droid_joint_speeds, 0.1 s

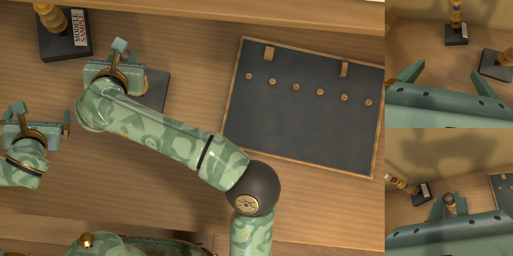R joints 152 0 -105 79 -115 89 52, 627 53 309, 71 1 -71, 1 -100 0, 26. L joints 149 54 -103 138 118 -117 118, 504 248 218, 64 24 -73, 8 -97 -24, 110. Torso joints 146. Base. Camera 323 -120 1154, 19 2 -98, 10 -100 0

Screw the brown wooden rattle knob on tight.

[0.04, -0.13, -0.08, -0.15, 0.01, 0.18, 0.10, 0.82, 0.00, -0.02, 0.00, -0.01, 0.01, 0.00, 0.01, 0.00, 0.000, 0.000, 0.000, 0.00]
